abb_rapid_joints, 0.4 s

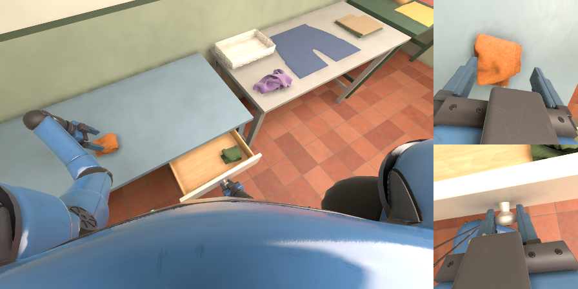R joints -47 -35 104 -25 -34 39, 283 -73 702, 58 28 -76, 43 -90 -1, 35. L joints 43 34 71 18 -110 -103, 508 534 894, 13 -27 -95, -90 -43 0, 92. Torso joints 676. Base. Camera 93 -5 1581, 44 -4 -90, -9 -100 0
T_ROB_R: MoveAbsJ [-47.3,-34.7,103.9,-25.2,-33.6,38.7], vmax, fine, tool0;
T_ROB_R: g_MoveTo 35.5;
T_ROB_L: MoveAbsJ [43.4,34.1,71.1,17.6,-110.0,-102.6], vmax, fine, tool0;
T_ROB_L: g_MoveTo 91.6;
Set_torso [675.6];
Set_base [0.0,0.0,0.0];

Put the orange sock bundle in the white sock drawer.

T_ROB_R: MoveAbsJ [-47.0,-34.8,103.9,-25.2,-33.6,38.5], vmax, fine, tool0;
T_ROB_R: g_MoveTo 0.0;
T_ROB_L: MoveAbsJ [47.1,42.2,57.4,16.5,-105.2,-107.9], vmax, fine, tool0;
Set_base [-0.1,0.0,0.0];
